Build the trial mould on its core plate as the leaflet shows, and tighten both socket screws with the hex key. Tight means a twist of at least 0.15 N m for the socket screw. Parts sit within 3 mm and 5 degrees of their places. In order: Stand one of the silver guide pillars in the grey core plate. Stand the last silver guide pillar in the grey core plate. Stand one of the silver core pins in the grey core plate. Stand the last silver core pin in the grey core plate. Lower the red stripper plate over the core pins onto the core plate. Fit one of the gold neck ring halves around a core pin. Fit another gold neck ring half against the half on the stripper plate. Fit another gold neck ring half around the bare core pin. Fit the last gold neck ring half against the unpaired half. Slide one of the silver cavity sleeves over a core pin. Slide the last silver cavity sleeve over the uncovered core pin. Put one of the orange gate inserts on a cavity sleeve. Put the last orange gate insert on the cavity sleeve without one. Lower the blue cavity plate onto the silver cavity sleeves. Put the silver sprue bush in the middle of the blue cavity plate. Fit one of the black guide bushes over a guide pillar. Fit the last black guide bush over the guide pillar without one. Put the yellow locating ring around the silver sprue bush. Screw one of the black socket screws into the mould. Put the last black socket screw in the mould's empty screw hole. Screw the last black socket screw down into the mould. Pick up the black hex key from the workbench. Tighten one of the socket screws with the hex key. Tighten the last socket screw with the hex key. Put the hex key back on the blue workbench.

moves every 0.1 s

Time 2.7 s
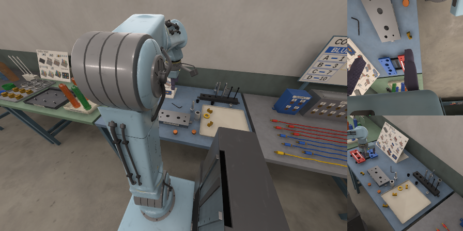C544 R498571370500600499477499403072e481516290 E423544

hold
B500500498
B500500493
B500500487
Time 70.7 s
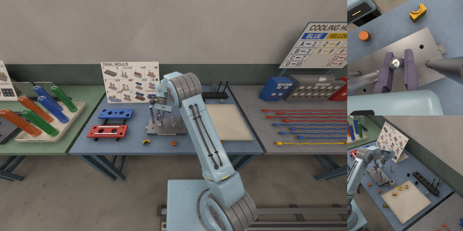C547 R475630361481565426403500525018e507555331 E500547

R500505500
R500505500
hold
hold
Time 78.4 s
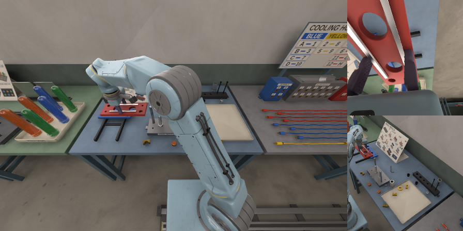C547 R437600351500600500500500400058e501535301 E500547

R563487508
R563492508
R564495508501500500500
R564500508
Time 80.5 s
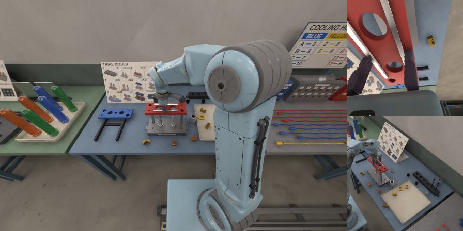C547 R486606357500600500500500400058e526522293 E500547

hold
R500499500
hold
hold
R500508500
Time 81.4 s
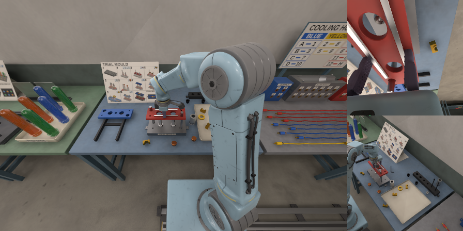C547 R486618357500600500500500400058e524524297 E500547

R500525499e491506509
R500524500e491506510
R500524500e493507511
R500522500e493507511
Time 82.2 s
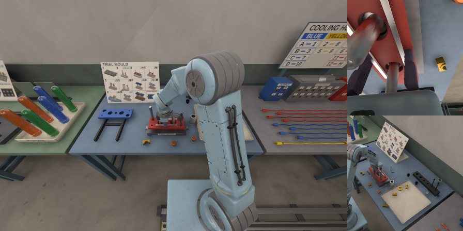C547 R486638357500600500500500400058e519530307 E500547

R500507500e497503504
R500505500e497503503
R500505500e498503502
R500504500e498502502
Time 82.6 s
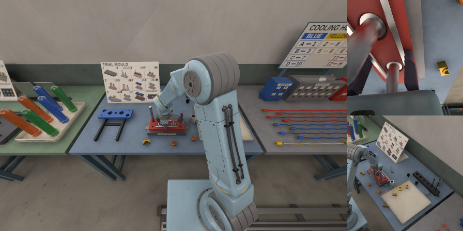C547 R486641357500600500500500400058e518531308 E500547

R500502500e498501501
Re499501501
hold
hold
R500498500
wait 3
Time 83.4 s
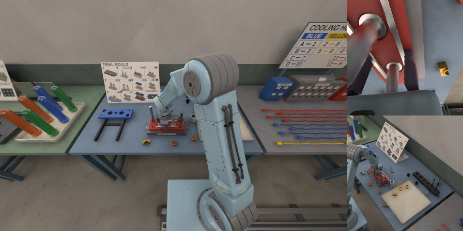C547 R486641357500600500500500400058e518532309 E500547

R500500500500500500515
R500500500500500500508
hold
hold
R500500499
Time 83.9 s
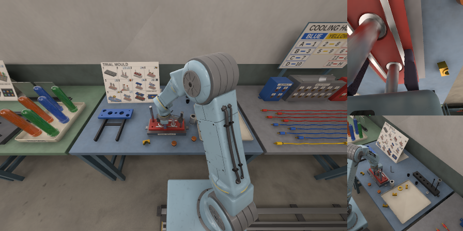C547 R486641357500600500500500400066e517532309 E500547

R500500498
R500494497
R500479498
R500464499
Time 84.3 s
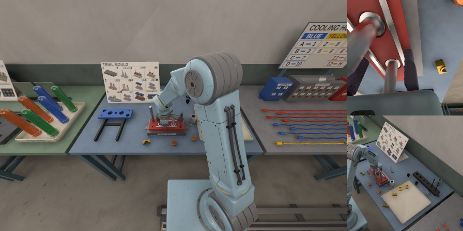C547 R486637356500600500500500400066e519530306 E500547

R500455500
R504450500499501500500
R513447501498504498500
R527452503497508496486
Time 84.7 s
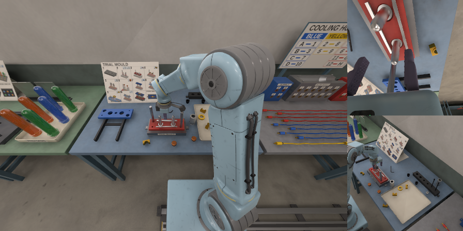C547 R488616356501600499497499400066e525524296 E500547

R543462505496512493500
R555476506495515491500
R561489507495518490500
R562501507495518490500
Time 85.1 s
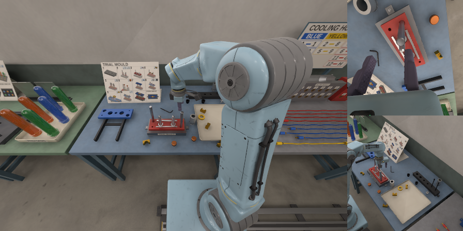C547 R510604358512599491475494403052e531521292 E500547

R561513507496518489500
R559523507497517488500
R554533506498515489500
R546543505498513491500
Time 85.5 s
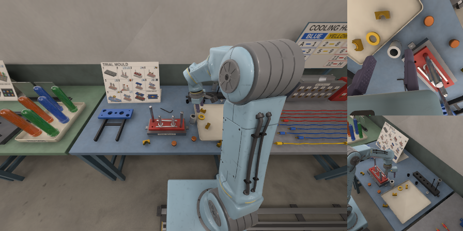C547 R536613361524595482450496413052e534524299 E500547

R536552504499510492500
R525554503500506494500e493519533
R514548501500503497500
R506536500500502499500
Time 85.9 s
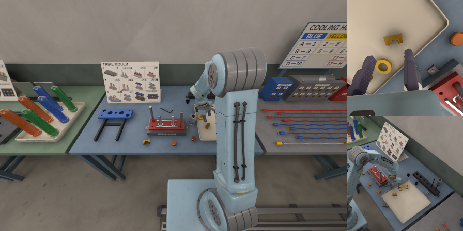C547 R547635362529593477441499419052e532531313 E500547

R502518500
hold
R499500500
hold
hold
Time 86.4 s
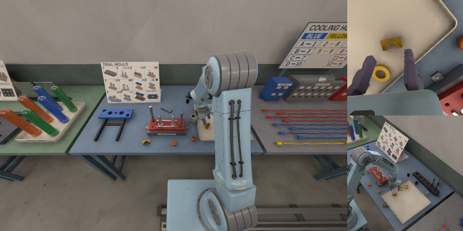C547 R548639362530593477440499420052e532533316 E500547

R504509498500499499500
R508518496501498499500
R509520496
R507515497500499500490
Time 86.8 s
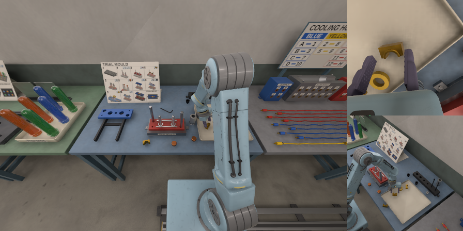C547 R550645361531593479442501419052e532535319 E500547

R505510499
R503503503
hold
hold
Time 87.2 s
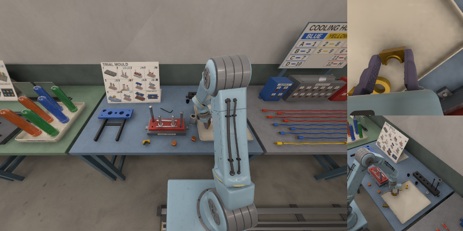C547 R552648361531593478442500418042e532536321 E500547

hold
R500500500500500500460
R500500500500500500460
R500500500500500500460
R500500500500500500490
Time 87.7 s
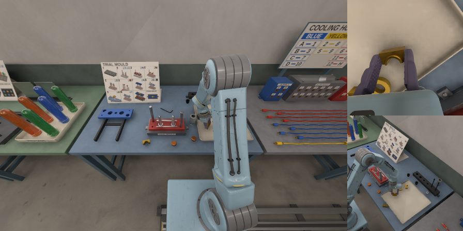C547 R552648361531593478442500418040e532536321 E500547

R500500500500500500490
R500500500500500500490
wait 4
R500485500
R499469500500501500500
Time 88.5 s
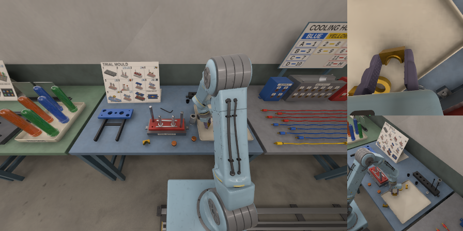C547 R552645361531593478442500418040e532535319 E500547

R496455499501503500500
R491446500501504500500
R486442499500506501500
R480442499500509501500
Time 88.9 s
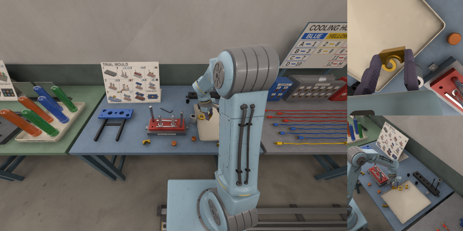C547 R548623361529593478437501422040e534527306 E500547

R472447500501513501500
R464450500501517502500
R458458499500520502500
R454467499500521501500
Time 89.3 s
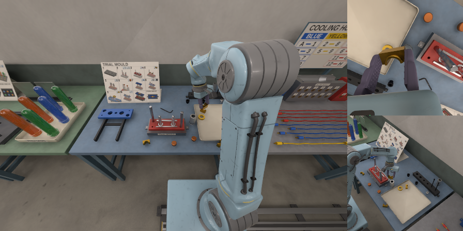C547 R533601361521594473420501440040e532523298 E500547

R449477499500523501500
R446486499499525501500
R445498500498526501500
R445509500497525500500
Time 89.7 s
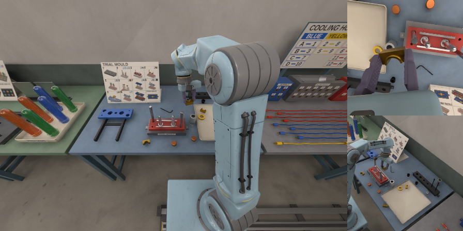C547 R511595360509594467404500472040e526525300 E500547

R451524500497523500500e476513515
R461538500497519500500e476514515
R475551500498512500500
R490556501500505500500
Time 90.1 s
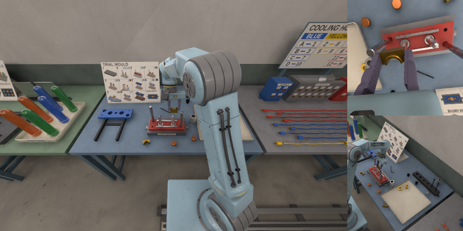C547 R494610360500592462400500499040e516531307 E500547

R498550501
R500539500
R500521500
hold
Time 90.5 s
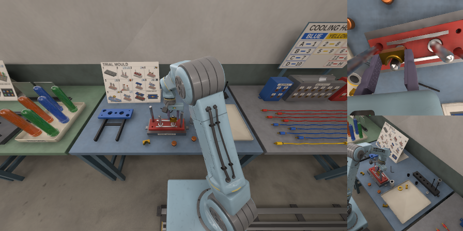C547 R493627360499593462400500501040e513536313 E500547

hold
hold
R500505501
R500511501500499499500
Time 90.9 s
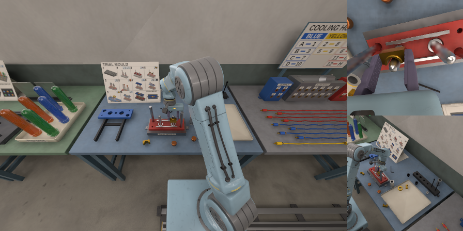C547 R493628361500593463400500500040e513536313 E500547

R501514501
R500513501
R500513501
R500512500
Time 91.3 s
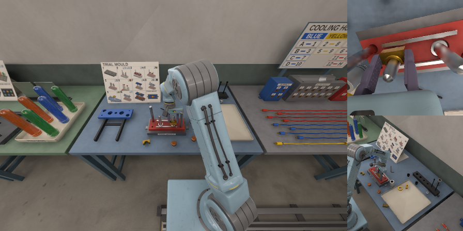C547 R493634361501593463400501500040e511539316 E500547

R500510500
R500509501
R500507501
R500504500
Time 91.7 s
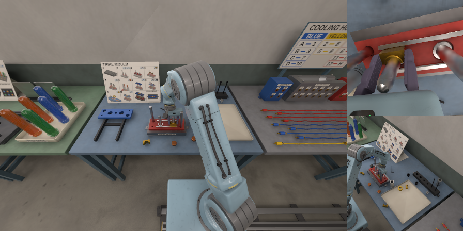C547 R493638361501593463400501500040e510540318 E500547

R500502500
hold
hold
R500500500
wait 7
R500500500500500500514
R500500500500500500508
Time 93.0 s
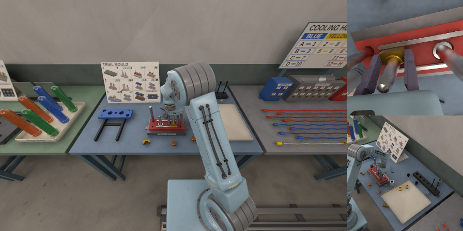C547 R493638361501593463400501500042e510540318 E500547

hold
hold
hold
R498500500
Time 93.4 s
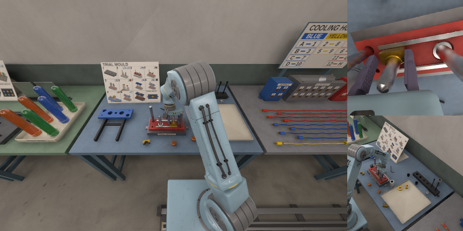C547 R493638361501593463400501500048e510540318 E500547

R497496500
R498483500
R500468500
R500458500
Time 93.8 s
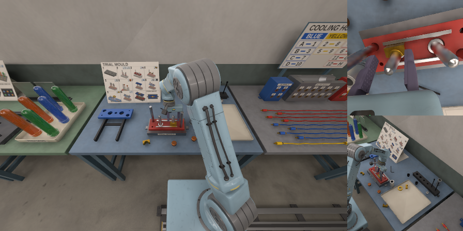C547 R492628361501593463400501500048e512538315 E500547

R500454500
R500454499
R498459498499499500500
R490467495499498500500
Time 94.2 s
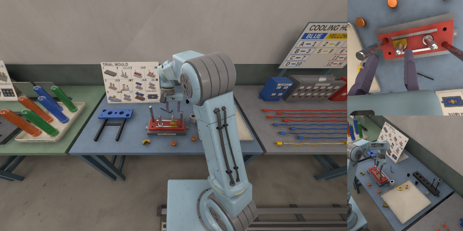C547 R491609361501593463400501499048e516532308 E500547

R479478489500496500500
R464491480500494500500
R453502473500492500504
R450513472499492500500
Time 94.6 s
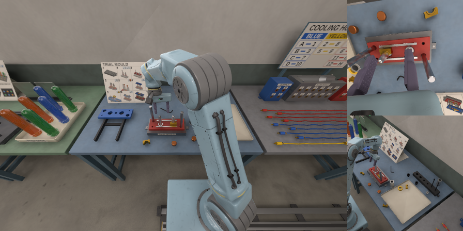C547 R475606351505593463401501489052e512531304 E500547

R452521473499492500500
R456531476500492501500
R461539478500493501500
R470548483500495500500e471518504
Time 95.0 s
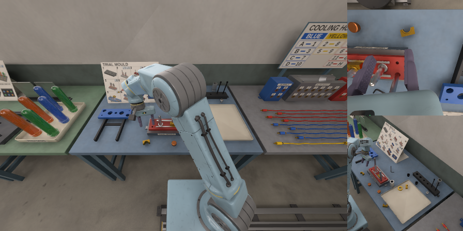C547 R456621341509593463402500478052e500536304 E500547

R479550488500497500500
R488546493
R495536498
R499519499
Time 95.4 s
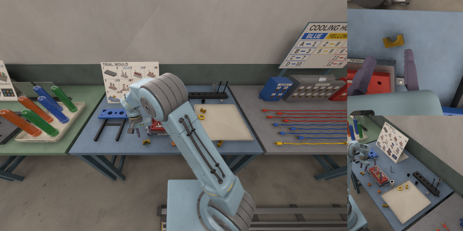C547 R451639338509592463403500476052e491544307 E500547

hold
hold
hold
R501510497500498501500
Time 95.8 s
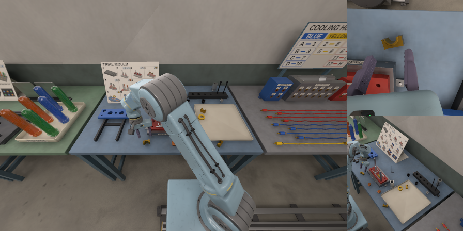C547 R451640338509593463403500476052e491544308 E500547

R502520493
R502522492501499500500
R502518493501499500490
R503510497
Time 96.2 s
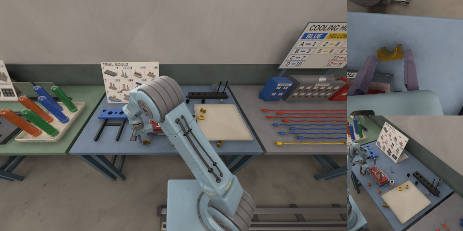C547 R452648335509593464404500474045e489546308 E500547

R504503500
hold
hold
R501500501500500500460
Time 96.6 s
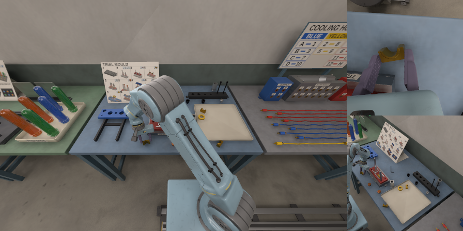C547 R453649335509593464403500474040e489546308 E500547

R501500500500500500460
R500500500500500500490
R500500500500500500490
R500500500500500500490
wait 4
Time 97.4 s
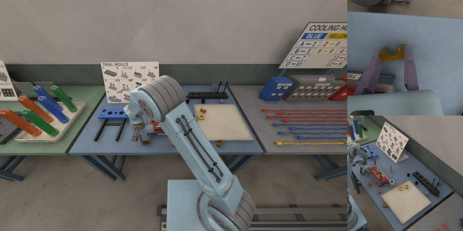C547 R453649335509593464403500474040e489546309 E500547

R500486500
R502470502500501500500
R507455506500502500500
R513445511500502500500
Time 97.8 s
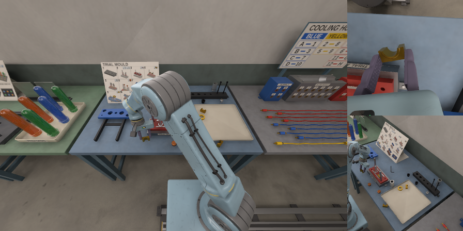C547 R455637337509593464403500475040e494541305 E500547

R521445517500503500500
R528449524500505499500
R536458531499507499500
R541467534499508500500
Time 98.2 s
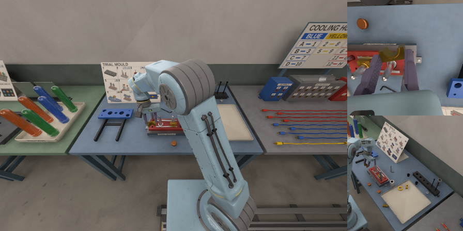C547 R467615347507593464402500483040e506533304 E500547

R544478538500509500500
R546486539500509500500
R543496536500508500500
R539506532500507499500e508508518
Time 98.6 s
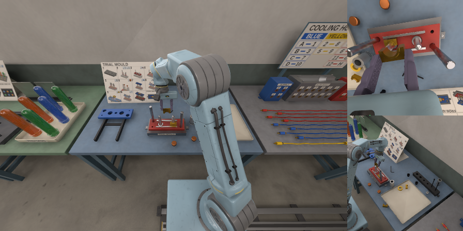C547 R486608363501593463400500496040e514533310 E500547

R523522520500505499500
R509536509
R502541502
R500536500500500500500
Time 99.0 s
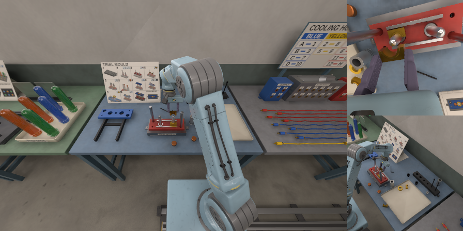C547 R493621368500593463400500500040e513538316 E500547

R500521499
hold
R500499500
hold
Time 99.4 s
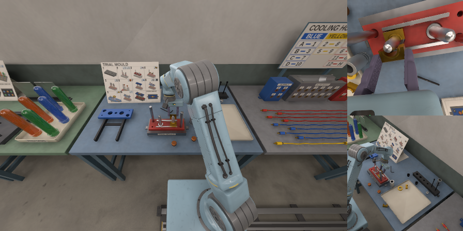C547 R493627368500593463400500500040e513540318 E500547

R500501500
R500505499
R500510498
R500512498
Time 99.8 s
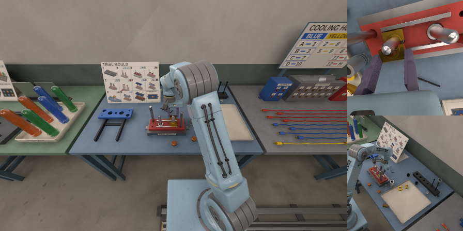C547 R493629368500593463400500500040e512540319 E500547

R500512499
R500513500
R500513500
R500510500
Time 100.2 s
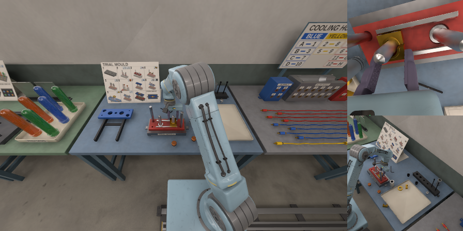C547 R493635367500593463400500500040e511542321 E500547

R500508500
R500506499
R501505500
hold
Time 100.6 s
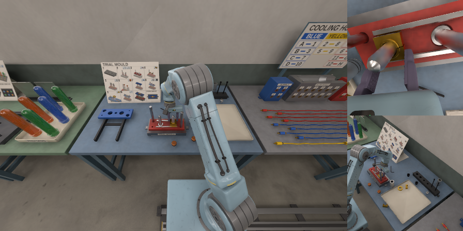C547 R493638367500593463400500500040e511543321 E500547

hold
R500500500
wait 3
R500500500500500500515
R500500500500500500508
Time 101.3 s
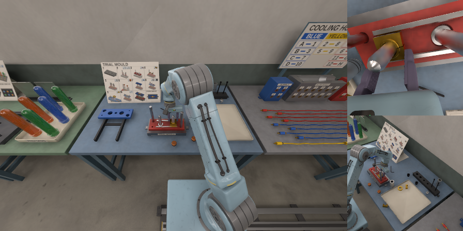C547 R493638367500593463400500500043e511543321 E500547

hold
hold
hold
R498500500
R497495501
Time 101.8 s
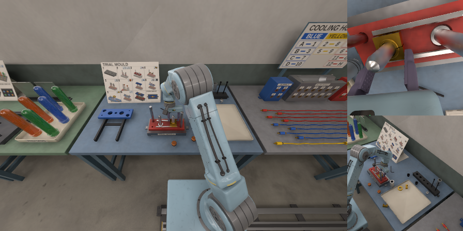C547 R492637367500593463400500500048e511543321 E500547

R498482501501499500500
R504474502502495501500
R514477505505485503500
R523485509508476503504
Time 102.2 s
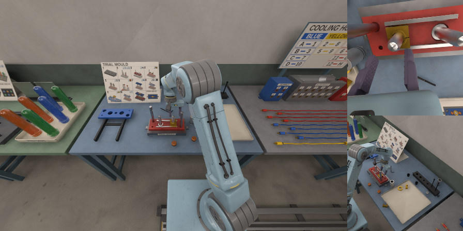C547 R496628369503595468401498485048e514539318 E500547

R526490510510471503500
R527493511510469502500
R528496511509469500500
R528497512508468499500
